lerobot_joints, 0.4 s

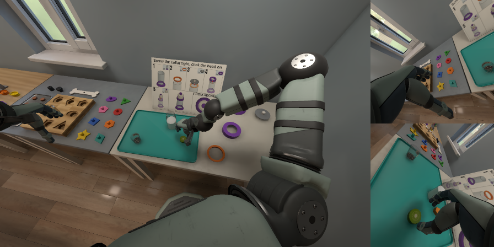R joints 125 38 41 132 33 27 -36, 435 -128 71, 0 1 -100, 91 42 0, 52, tips 12 7 104, 20 71 105, 6 71 105, -8 34 55. L joints 161 54 47 118 68 -11 -31, 462 279 299, 0 -1 -100, -100 0 0, 81, tips 13 10 103, 18 -89 104, 3 -89 105, -11 -90 102. Torso joints 670. Base. Head -20 54. Camera 122 -25 613, 55 -20 -81, -34 -94 0
{"right_j1.pos": 124.6, "right_j2.pos": 38.5, "right_j3.pos": 41.3, "right_j4.pos": 131.8, "right_j5.pos": 32.8, "right_j6.pos": 26.5, "right_j7.pos": -36.1, "right_grip.pos": 64, "right_thumb_x.pos": 12.5, "right_thumb_y.pos": 7.2, "right_thumb_z.pos": 104.4, "right_index_x.pos": 19.9, "right_index_y.pos": 71.5, "right_index_z.pos": 105.4, "right_middle_x.pos": 5.6, "right_middle_y.pos": 71.3, "right_middle_z.pos": 105.3, "right_ring_x.pos": -8.3, "right_ring_y.pos": 33.8, "right_ring_z.pos": 55.2, "left_j1.pos": 161.4, "left_j2.pos": 54.0, "left_j3.pos": 47.2, "left_j4.pos": 117.7, "left_j5.pos": 68.5, "left_j6.pos": -10.8, "left_j7.pos": -31.4, "left_grip.pos": 100, "left_thumb_x.pos": 12.6, "left_thumb_y.pos": 10.3, "left_thumb_z.pos": 103.3, "left_index_x.pos": 17.7, "left_index_y.pos": -89.0, "left_index_z.pos": 104.3, "left_middle_x.pos": 3.4, "left_middle_y.pos": -89.5, "left_middle_z.pos": 105.3, "left_ring_x.pos": -10.5, "left_ring_y.pos": -90.1, "left_ring_z.pos": 102.1, "t1.pos": 669.6, "forward.pos": 0.0, "left.pos": 0.0, "turn_left.pos": 0.0, "pan.pos": -20.0, "tilt.pos": 54.0}

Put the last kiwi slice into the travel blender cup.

{"right_j1.pos": 118.0, "right_j2.pos": 37.7, "right_j3.pos": 39.6, "right_j4.pos": 129.3, "right_j5.pos": 28.0, "right_j6.pos": 31.2, "right_j7.pos": -40.8, "right_grip.pos": 60, "right_thumb_x.pos": 12.5, "right_thumb_y.pos": 9.8, "right_thumb_z.pos": 104.5, "right_index_x.pos": 20.0, "right_index_y.pos": 71.0, "right_index_z.pos": 105.1, "right_middle_x.pos": 5.6, "right_middle_y.pos": 70.3, "right_middle_z.pos": 105.3, "right_ring_x.pos": -8.3, "right_ring_y.pos": 33.6, "right_ring_z.pos": 54.8, "left_j1.pos": 161.3, "left_j2.pos": 54.0, "left_j3.pos": 47.2, "left_j4.pos": 117.6, "left_j5.pos": 68.5, "left_j6.pos": -10.8, "left_j7.pos": -31.4, "left_grip.pos": 100, "left_thumb_x.pos": 12.6, "left_thumb_y.pos": 10.3, "left_thumb_z.pos": 103.3, "left_index_x.pos": 17.7, "left_index_y.pos": -89.0, "left_index_z.pos": 104.3, "left_middle_x.pos": 3.4, "left_middle_y.pos": -89.5, "left_middle_z.pos": 105.3, "left_ring_x.pos": -10.5, "left_ring_y.pos": -90.1, "left_ring_z.pos": 102.1, "t1.pos": 669.6, "forward.pos": 0.0, "left.pos": 0.0, "turn_left.pos": 0.0, "pan.pos": -20.0, "tilt.pos": 54.0}
